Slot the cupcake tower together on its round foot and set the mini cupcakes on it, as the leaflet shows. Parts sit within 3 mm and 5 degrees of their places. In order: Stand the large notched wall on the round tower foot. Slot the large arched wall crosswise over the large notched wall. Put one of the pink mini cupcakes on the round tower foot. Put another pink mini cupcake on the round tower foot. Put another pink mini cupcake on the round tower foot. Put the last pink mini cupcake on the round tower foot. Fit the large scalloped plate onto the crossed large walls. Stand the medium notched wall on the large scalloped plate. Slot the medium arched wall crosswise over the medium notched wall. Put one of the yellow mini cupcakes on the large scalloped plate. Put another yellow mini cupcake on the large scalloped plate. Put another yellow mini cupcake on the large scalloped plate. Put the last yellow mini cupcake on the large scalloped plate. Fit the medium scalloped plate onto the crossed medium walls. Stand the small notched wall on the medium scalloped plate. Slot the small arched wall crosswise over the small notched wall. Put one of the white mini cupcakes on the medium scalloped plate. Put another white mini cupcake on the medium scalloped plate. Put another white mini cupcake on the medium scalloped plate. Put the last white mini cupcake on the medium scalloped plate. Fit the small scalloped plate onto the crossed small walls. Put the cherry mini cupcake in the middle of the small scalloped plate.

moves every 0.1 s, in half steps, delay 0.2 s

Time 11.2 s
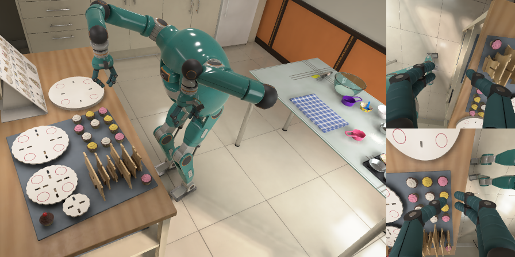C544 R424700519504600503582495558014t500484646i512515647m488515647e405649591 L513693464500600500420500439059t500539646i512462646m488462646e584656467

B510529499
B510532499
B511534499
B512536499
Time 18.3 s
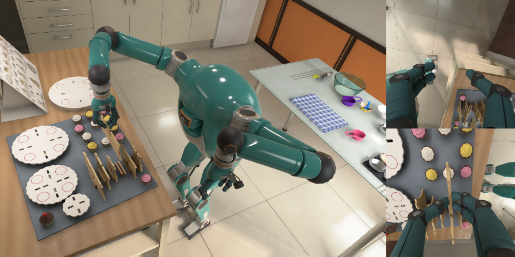C544 R436706463504600502584496554001t500490645i512508646m488508647e425652536 L539693385500600500420500441059t500539646i512462646m488462646e610656386

R441502594501502498500
R439502592
R439504592502502501500e518500582
R441502594502502501500
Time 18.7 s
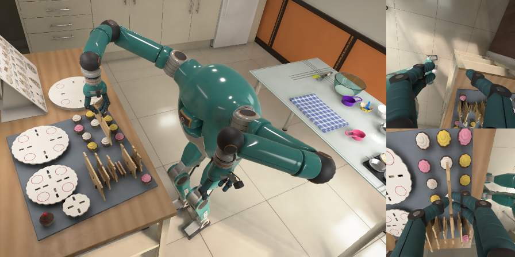C544 R423707483504600502585495553001t500490645i512508646m488508647e424654557 L539693385500600500420500441059t500539646i512462646m488462646e610656386

R441502594500502500500
R441504594500504500500
R441502594
R439502592502502501500
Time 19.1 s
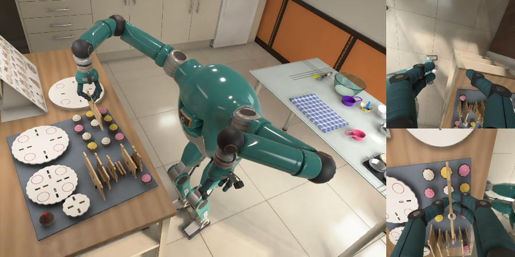C544 R410707503504600502586495552001t500490645i512508646m488508647e428655574 L539693385500600500420500441059t500539646i512462646m488462646e610656386

R440502591502502501500
R442502592
R442502592500502500500
R441502594
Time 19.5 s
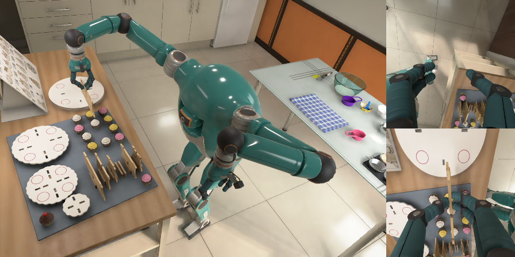C544 R399708521504600502586495550001t500490645i512508646m488508647e434657586 L539693385500600500420500441059t500539646i512462646m488462646e610656386

R441502594502502501500
R441504594502504501500
R442508589
R449526577
